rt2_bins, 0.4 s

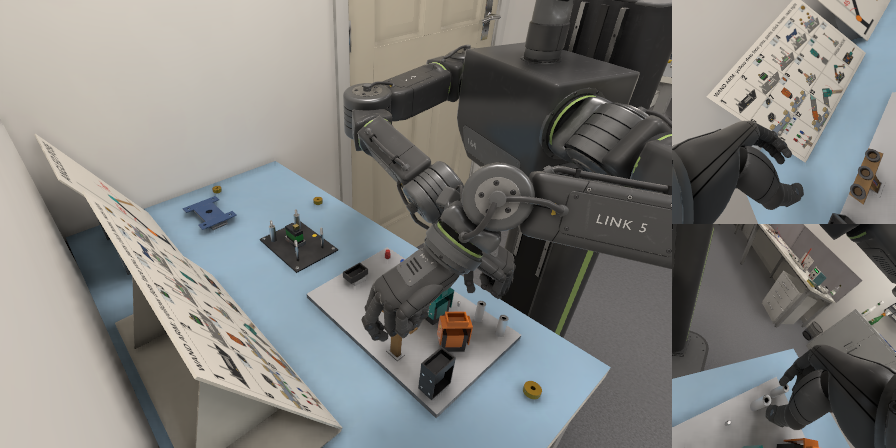R 277 251 71, 0 0 -100, -79 61 0, 16, tips 12 19 105, 13 60 105, 5 36 62, -8 34 56, -17 33 50. L 474 338 153, 0 0 -100, -100 1 0, 33, tips 13 -16 104, 20 -62 105, 6 -62 106, -8 -34 55, -18 -33 50. Base. Camera 634 656 557, -21 -79 -57, -96 29 -4

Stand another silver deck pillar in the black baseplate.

0 128 128 105 128 128 128 205 128 128 128 128 128 128 128 128 128 128 128 128 128 128 128 128 128 128 128 128 128 152 128 128 128 128 128 128 128 128 128 128 128 128 128 128 128 128 128 128
